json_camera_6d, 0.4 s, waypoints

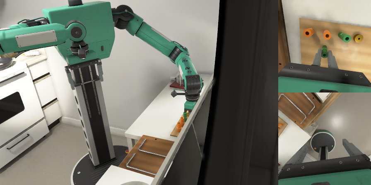R -211 -42 955, 11 89 44, -87 29 -39, 110. L 270 139 1185, 11 89 44, 50 -43 75, 19. Base. Camera 724, -11 -89 -43
{"right": {"position": [-0.211, -0.042, 0.955], "rotation": [0.475, 0.339, -0.812, -0.873, 0.293, -0.389], "gripper": 0.110}, "left": {"position": [0.270, 0.139, 1.185], "rotation": [-0.862, -0.138, 0.487, 0.495, -0.433, 0.753], "gripper": 0.019}, "base": [0.000, 0.000, 0.000]}

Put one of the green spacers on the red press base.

{"right": {"position": [-0.211, -0.042, 0.955], "rotation": [0.476, 0.339, -0.812, -0.873, 0.293, -0.389], "gripper": 0.110}, "left": {"position": [0.268, 0.119, 1.176], "rotation": [-0.862, -0.137, 0.488, 0.496, -0.432, 0.753], "gripper": 0.000}, "base": [0.000, 0.000, 0.000]}
